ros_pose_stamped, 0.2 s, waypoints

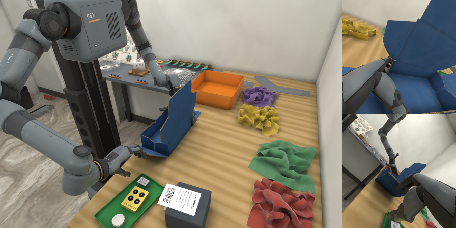R 429 -302 77, 20 51 -84, 3 85 52, 58, tips 17 8 124, 27 85 125, 6 82 124, -16 84 121. L 420 51 52, -2 -85 -53, -97 -11 21, 96, tips 17 37 106, 32 -131 105, 6 -132 107, -20 -131 104. Base. Camera 828 -688 639, -42 72 -55, 88 48 -4
right_pose: {position: {x: 0.4288, y: -0.3021, z: 0.0769}, orientation: {x: 0.041, y: 0.958, z: 0.268, w: 0.091}}
right_gripper: {position: 0.0584}
right_thumb: {thumb_x: 0.0166, thumb_y: 0.0084, thumb_z: 0.1240}
right_index: {index_x: 0.0270, index_y: 0.0845, index_z: 0.1249}
right_middle: {middle_x: 0.0056, middle_y: 0.0820, middle_z: 0.1236}
right_ring: {ring_x: -0.0159, ring_y: 0.0845, ring_z: 0.1213}
left_pose: {position: {x: 0.4204, y: 0.0515, z: 0.0524}, orientation: {x: 0.688, y: -0.542, z: 0.291, w: 0.385}}
left_gripper: {position: 0.0960}
left_thumb: {thumb_x: 0.0166, thumb_y: 0.0371, thumb_z: 0.1060}
left_index: {index_x: 0.0319, index_y: -0.1307, index_z: 0.1054}
left_middle: {middle_x: 0.0056, middle_y: -0.1318, middle_z: 0.1066}
left_ring: {ring_x: -0.0205, ring_y: -0.1306, ring_z: 0.1040}
base: {forward: 0.0000, left: 0.0000, turn_left: 0.000}

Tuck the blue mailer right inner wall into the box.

right_pose: {position: {x: 0.4295, y: -0.2707, z: 0.0831}, orientation: {x: 0.043, y: 0.952, z: 0.289, w: 0.090}}
right_gripper: {position: 0.0600}
right_thumb: {thumb_x: 0.0167, thumb_y: 0.0083, thumb_z: 0.1240}
right_index: {index_x: 0.0268, index_y: 0.0851, index_z: 0.1249}
right_middle: {middle_x: 0.0056, middle_y: 0.0846, middle_z: 0.1243}
right_ring: {ring_x: -0.0159, ring_y: 0.0847, ring_z: 0.1213}
left_pose: {position: {x: 0.4203, y: 0.0511, z: 0.0470}, orientation: {x: 0.684, y: -0.547, z: 0.295, w: 0.382}}
left_thumb: {thumb_x: 0.0107, thumb_y: 0.0348, thumb_z: 0.1067}
left_index: {index_x: 0.0309, index_y: -0.1277, index_z: 0.1074}
left_middle: {middle_x: 0.0056, middle_y: -0.1313, middle_z: 0.1069}
left_ring: {ring_x: -0.0204, ring_y: -0.1305, ring_z: 0.1041}
